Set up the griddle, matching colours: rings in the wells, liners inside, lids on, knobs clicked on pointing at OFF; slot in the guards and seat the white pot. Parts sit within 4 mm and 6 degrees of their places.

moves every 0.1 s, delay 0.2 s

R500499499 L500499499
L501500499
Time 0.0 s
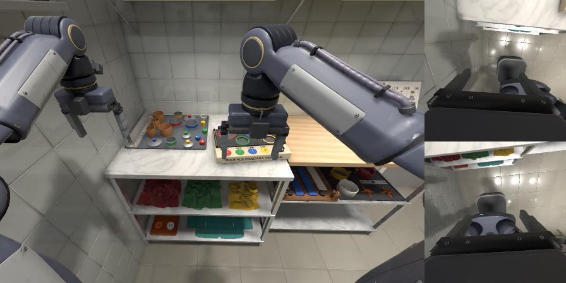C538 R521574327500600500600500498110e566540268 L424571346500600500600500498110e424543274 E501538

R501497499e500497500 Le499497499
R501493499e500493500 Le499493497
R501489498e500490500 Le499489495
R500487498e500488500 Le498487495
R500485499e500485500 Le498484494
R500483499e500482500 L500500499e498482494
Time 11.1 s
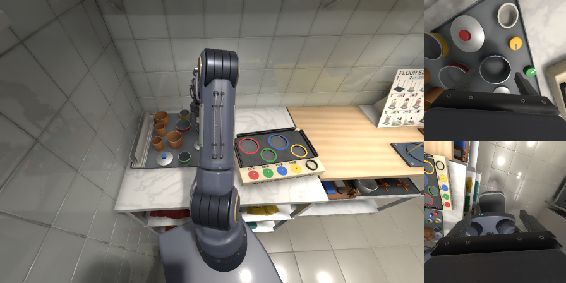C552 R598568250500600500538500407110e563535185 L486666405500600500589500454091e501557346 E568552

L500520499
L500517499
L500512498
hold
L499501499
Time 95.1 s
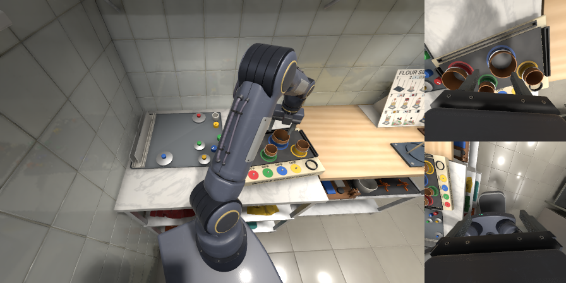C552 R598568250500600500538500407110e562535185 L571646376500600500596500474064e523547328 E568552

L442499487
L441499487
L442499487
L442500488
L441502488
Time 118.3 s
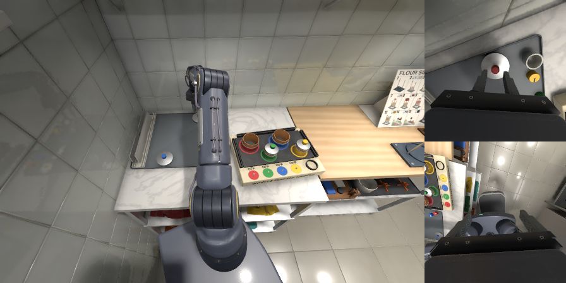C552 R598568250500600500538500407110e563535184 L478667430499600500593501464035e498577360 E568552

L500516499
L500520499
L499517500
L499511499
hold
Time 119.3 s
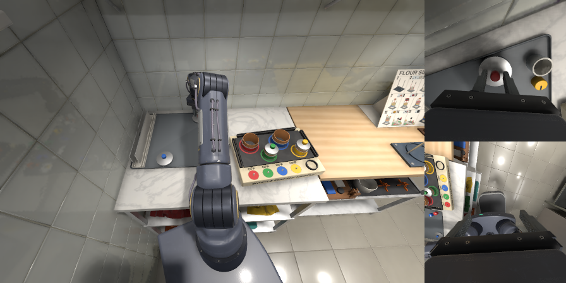C552 R598568249500600500538500407110e563535184 L478676430500600500593500464035e498582363 E568552

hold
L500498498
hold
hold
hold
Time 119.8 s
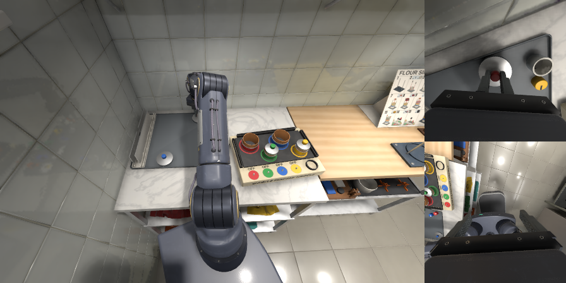C552 R598568249500600500538500407110e563535184 L479676430500600500593500464021e497582362 E568552

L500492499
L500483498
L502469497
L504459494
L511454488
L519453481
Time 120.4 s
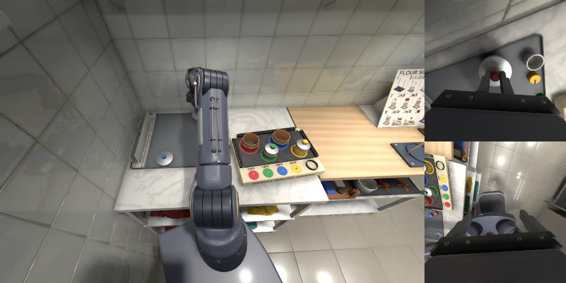C552 R598568249500600500538500407110e563535184 L479667430500600500593500464021e498578361 E568552

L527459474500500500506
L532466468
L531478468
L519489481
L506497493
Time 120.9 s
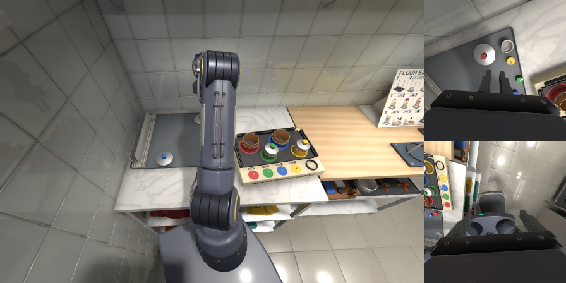C552 R598568250500600500538500407110e563535185 L490648420500600501593500464018e502559348 E568552

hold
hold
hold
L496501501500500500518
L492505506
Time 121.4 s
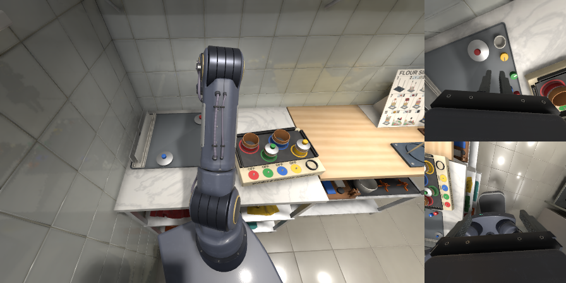C552 R598568250500600500538500407110e563535185 L495646415500600500593500464018e503555344 E568552

L485511512
L479517517
L476524519
L476529519
L482532514
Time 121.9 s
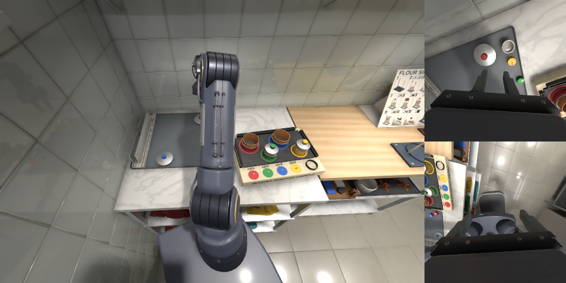C552 R598568250500600500538500407110e563535185 L488652421500600500593500464036e502561349 E568552

L489531508
L496523503
L498513501
L499506499
hold
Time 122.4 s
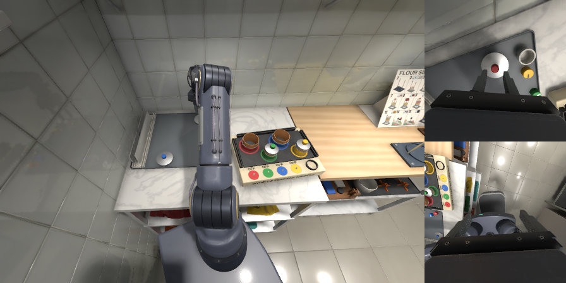C552 R598568249500600500538500407110e563535184 L482666427500600500593500464036e499573358 E568552

hold
L500498499
L500500499
L500507499
L500515499
L500518499
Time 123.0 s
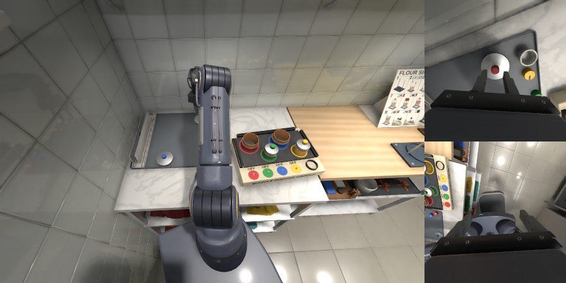C552 R598568250500600500538500407110e563535184 L482668427500600500593500464036e499574359 E568552

L500517499
L499510499
hold
hold
L500498499500500500482
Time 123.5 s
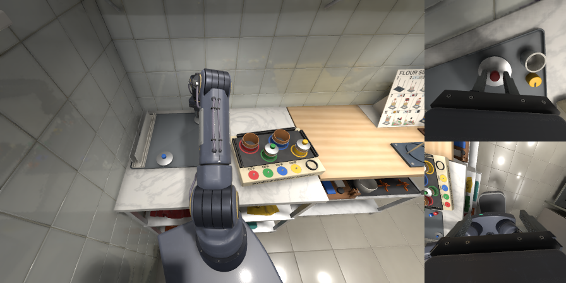C552 R598568250500600500538500407110e563535184 L482676427500600500593500464036e499578361 E568552

hold
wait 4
L499499499500500500497
L499499499500500500497
L499499499501500500497
hold
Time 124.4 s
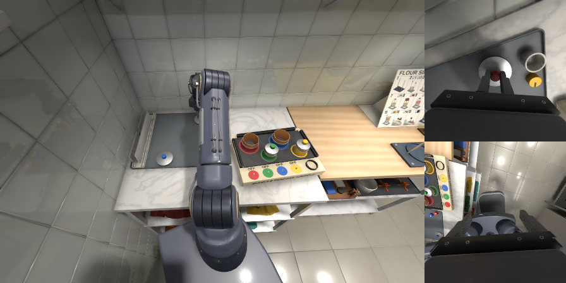C552 R598568250500600500538500407110e563535184 L482675427500600500593500464021e499578361 E568552

L500499499500500500500
hold
hold
L500492499
L500484499
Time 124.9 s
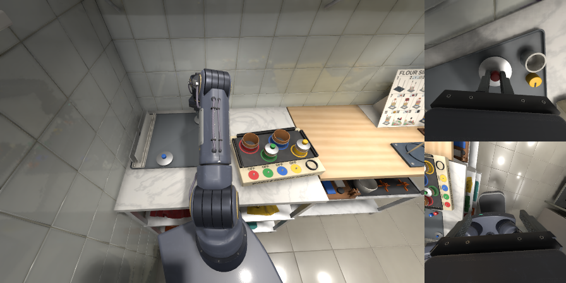C552 R598568250500600500538500407110e563535184 L482675427500600500593500464021e499578361 E568552

L501471497
L504461494
L510454489
L516454483
L524457477
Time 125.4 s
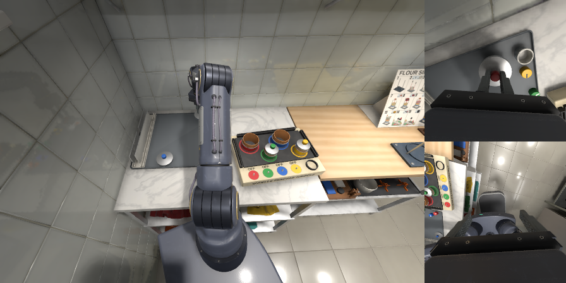C552 R598568249500600500538500407110e563535184 L483663426500600500593500464021e500572357 E568552

L530465471
L534474467
L536481465
L538488464
L539492462
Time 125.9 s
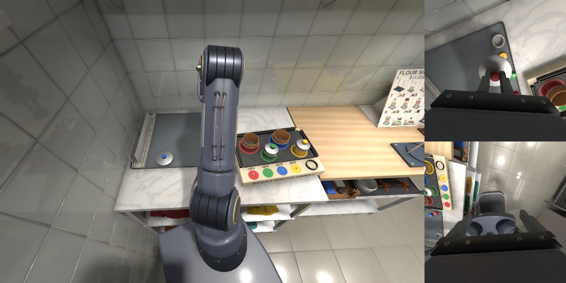C552 R598568250500600500538500407110e563535185 L497645413500600500593500464021e503554343 E568552

L539495462
L540497462
L540499462
L539500462
L539501462
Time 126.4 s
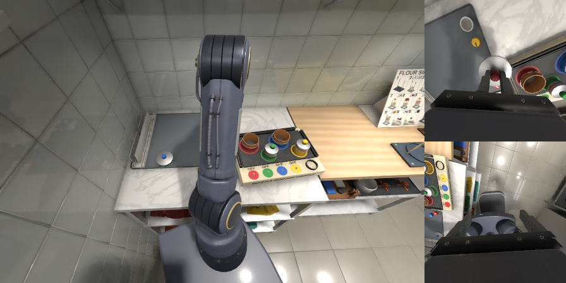C552 R598568250500600500538500407110e563535185 L518643394500600500593500464021e504544329 E568552

L539502462
L536503465
L531504470
L520505480
L512505487
